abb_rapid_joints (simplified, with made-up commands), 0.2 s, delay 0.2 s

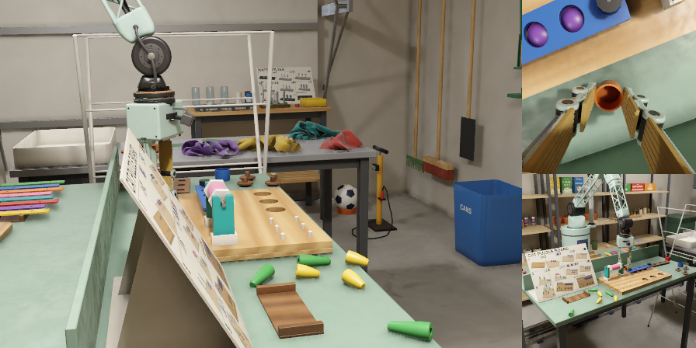R joints 3 51 103 0 26 -153, 814 -36 41, 0 0 -100, -50 -87 0, 43. Torso joints 228. Base. Camera 782 -1412 396, 18 96 -20, 98 -19 -2
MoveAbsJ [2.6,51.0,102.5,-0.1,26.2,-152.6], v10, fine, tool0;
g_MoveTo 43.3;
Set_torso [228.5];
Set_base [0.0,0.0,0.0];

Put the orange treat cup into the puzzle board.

MoveAbsJ [2.1,48.7,100.9,-0.2,30.3,-152.3], v200, fine, tool0;
g_MoveTo 33.6;
